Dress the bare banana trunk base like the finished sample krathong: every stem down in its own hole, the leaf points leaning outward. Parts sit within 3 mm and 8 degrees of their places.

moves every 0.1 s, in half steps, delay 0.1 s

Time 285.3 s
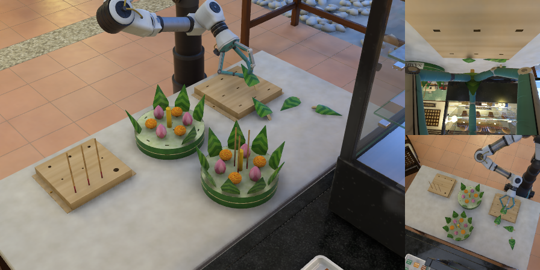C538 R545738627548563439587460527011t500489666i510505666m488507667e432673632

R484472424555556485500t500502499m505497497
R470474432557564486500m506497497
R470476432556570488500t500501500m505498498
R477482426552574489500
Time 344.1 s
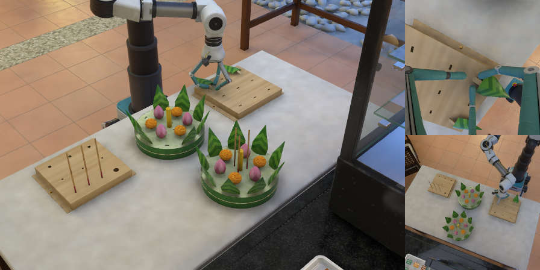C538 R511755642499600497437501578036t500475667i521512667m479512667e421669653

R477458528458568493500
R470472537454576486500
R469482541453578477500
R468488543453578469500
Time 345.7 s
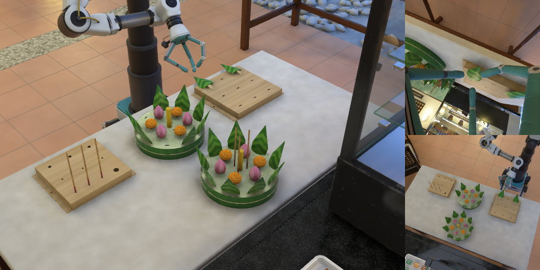C538 R493751662541563434589489544040t500474667i523513668m477513667e380700674

R502536501523516446500
R520524483514508469500
R523510480
R514504490502500494500
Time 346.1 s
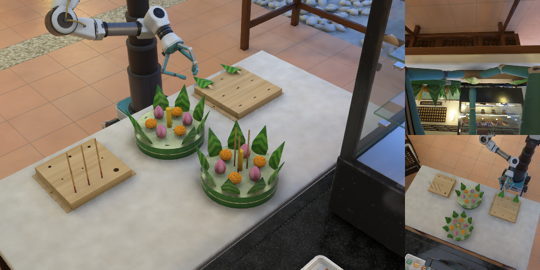C538 R494757661553557437584458533040t500474667i523513668m477513667e374701677

hold
R499498502
hold
R502498499
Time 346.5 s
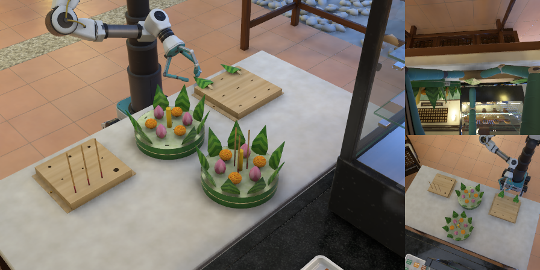C538 R495757660554556437584456532040t500474667i523513668m477513667e374701676

R511500491503500497500
R520500481507498492500
R528502471507498492500
R531502466506498494500
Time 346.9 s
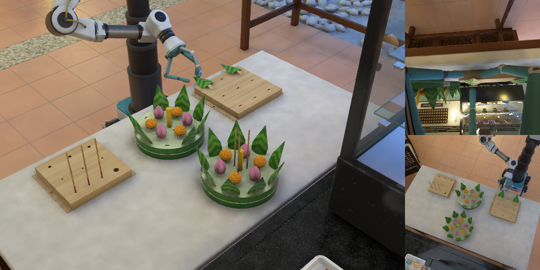C538 R498758658556556439582453532040t500474667i523513668m477513667e374700676

R531500468503500497500
R527500475
R517500486
hold
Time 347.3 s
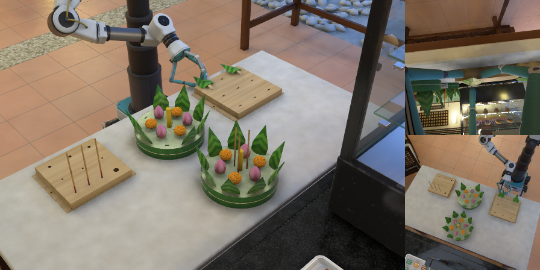C538 R503758653557556440581451531040t500474667i523513668m477513667e377700674

hold
hold
Rt500503500i498499500m502499500
Rt500508500i493496500m507496500
Rt500512500i490494500m510494500
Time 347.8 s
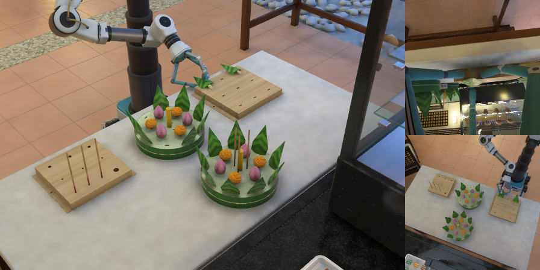C538 R503759652557556440581451531033t500477667i520512668m480512667e377700674

Rt500511500i490494500m510494500
Rt500499499i499500499m501499499
Rt500499498i499500497m503497497
R499500502t500500497i498500497m505497496
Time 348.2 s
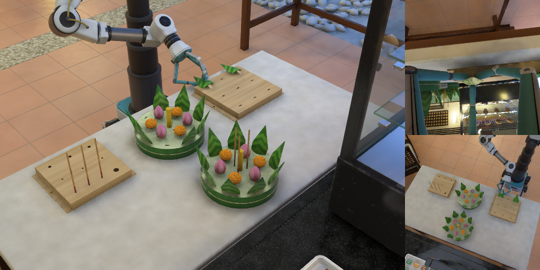C538 R503758652557556440581451531022t500483667i514508667m483510667e377700674

R499492504t500503499i497499499m505497499e499492491
R499484504i497498499
R501478502i498499499m503498500
R501476502i498499499
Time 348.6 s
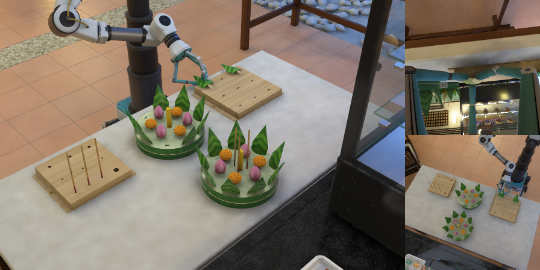C538 R503757652557556440581451531019t500484666i513507666m485508667e377699673

R501476502
R499476502t500502500i497499499m503499499
R499476502m503498499
R499476502t500502500m503498499
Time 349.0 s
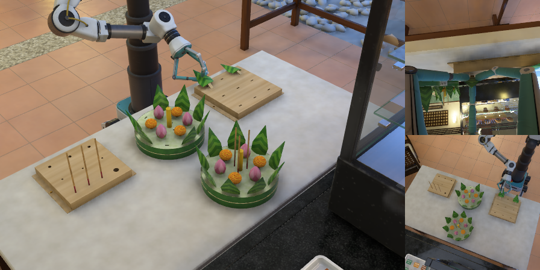C538 R503753652557556440581451531015t500486666i511506666m487508666e377698672

R501476502t500502499i498499500m503498499
R501474502t500502499
R499468502i498499500
R492458500499500502500t500502500m503499499
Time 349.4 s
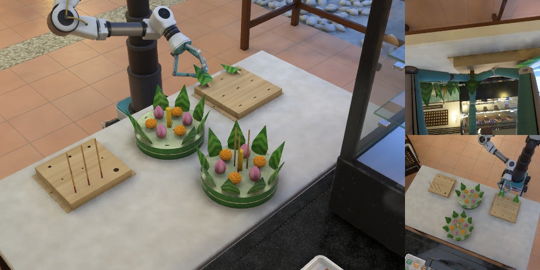C538 R503749652557556440581451531012t500488666i510505666m488507666e376697672

R466450488502496507500
R438448471507494512500i498499499m503498499e434428461
R417456437511490518500e415398451
R412464412512488522500e411380450
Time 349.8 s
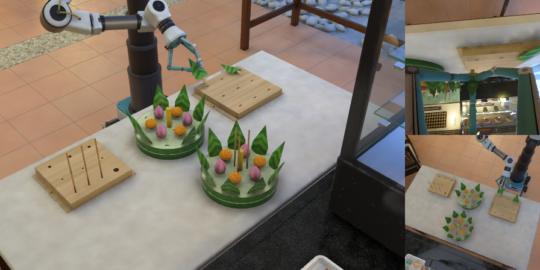C538 R494741647555561443583455532011t500488666i510505666m489507667e368688666

R404472404513484525500
R393474413515484526500
R378474434517482528500i498500500
R374474447518480529500
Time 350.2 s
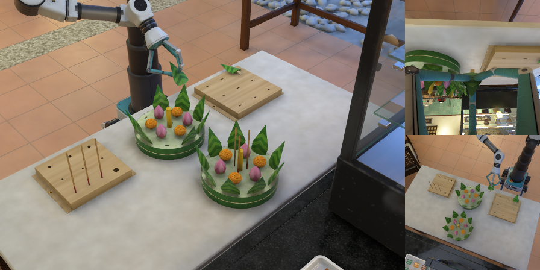C538 R476738632550574454586465537011t500488666i510505666m488507667e352666660

R381474445520478531500
R395474432520478529500t500502500i498500499m504498498
R420474407520478529500t500502499i497500498
R443478384520480525500t500503499i496500498m505497497
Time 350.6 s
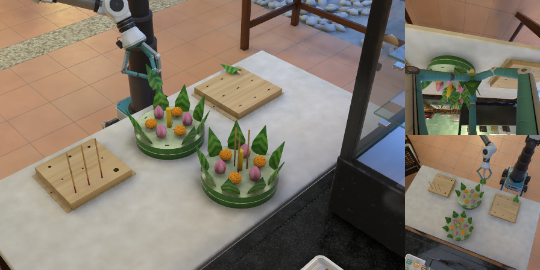C538 R456735621540586469586476545011t500489666i510505666m488507667e341648661

R464484370518482522500
R478498374517484520500
R488518409512488514500
R495536448508492509500
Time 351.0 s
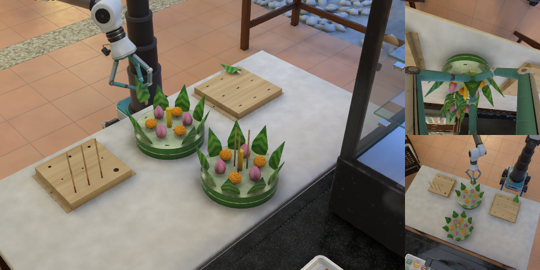C538 R451735599533593482584480551010t500489666i509505666m488507667e348648657

R498534480t500501500i497500499
Rt500499500i498501499m504497498
Rt500500499
Rt500501500
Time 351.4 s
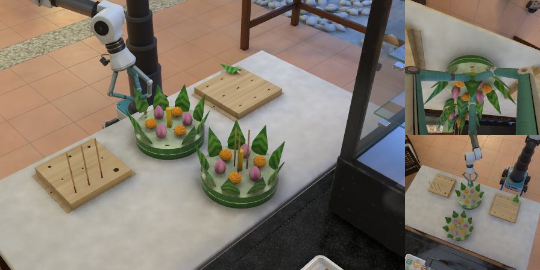C538 R450740597531594484583481552011t500488666i509505666m488507667e351650656

Ri498501500m504498498
R501498504498500501500t500501500
R501500504496498501500
R501502504493498502500
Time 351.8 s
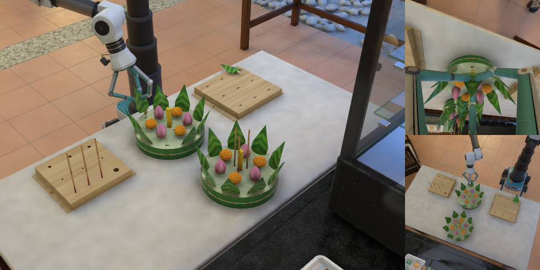C538 R450740597531594483583482553011t500489666i509505666m488507667e351650656

R501502504493498504500
R503504505491498503500
R503506505
R501510504
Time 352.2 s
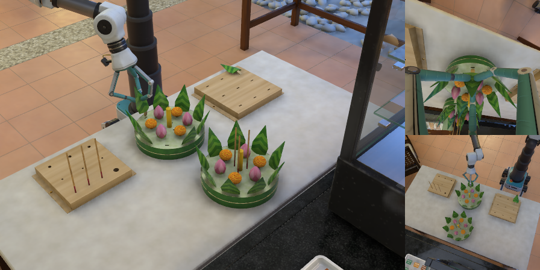C538 R450741597530593479583486555011t500489666i509505666m488507667e351651656

R499510502
R499512502
R501512502
R501510504
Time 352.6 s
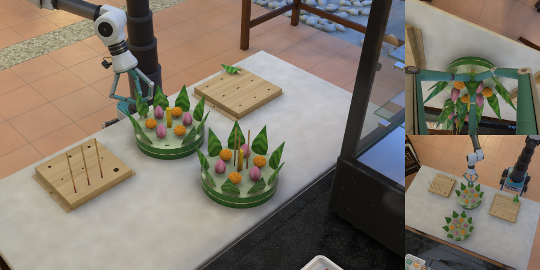C538 R450744597530593479583486555011t500489666i509505666m488507667e351652656

R499510504
R499510502m504497497
R499510502
R501510502
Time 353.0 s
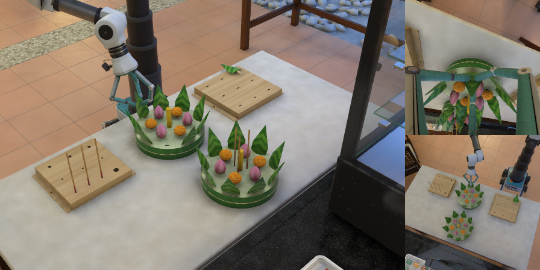C538 R450746597530593479583486555011t500489666i509505666m488507667e352653656

R501510502e505500497
R501510502
R499506502
hold
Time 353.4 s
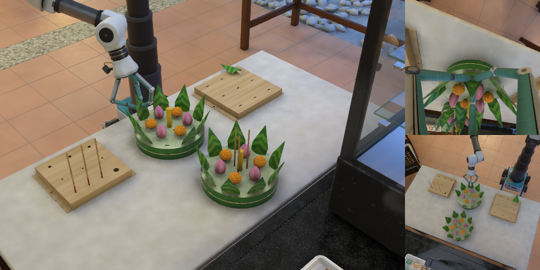C538 R450748596530593479583486555011t500489666i509505666m488507667e352653655

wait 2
Ri499501500m504498499
Rm501499500
Rt500499500i501500500m499500500
Rt500498500i501501500m499501500
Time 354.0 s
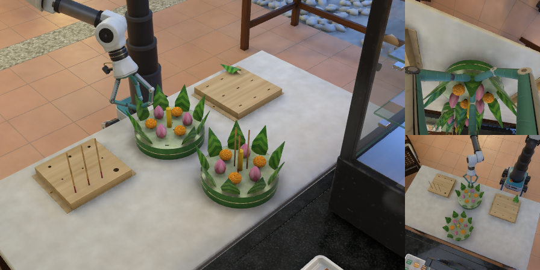C538 R450748597530593479583486555011t500489666i509506666m487507667e352653656

Rt500497500i502501500m498501500
Rt500497500i503502500m498501500
Rt500495500i506503500m496502500
Rt500495501i505503501m497502500
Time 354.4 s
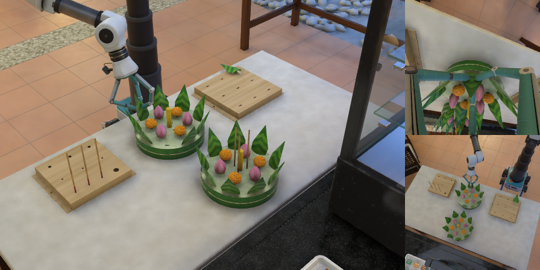C538 R450748597530593479583486555019t500484666i513508666m485509667e352653656

Ri504502501
hold
hold
hold
Rt500499500
Rm500500501
R501496504i500500501
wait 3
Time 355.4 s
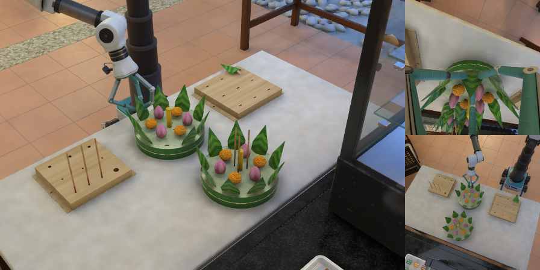C538 R450748597530593479583486555027t500480667i517510668m483510668e352653656

R491472510t500495501i505503500m495503500
R486446519499498502500t500494501i506504500
R490422539496492501500t500495500
R505422560489482501500i502501500
R529444582480470502500
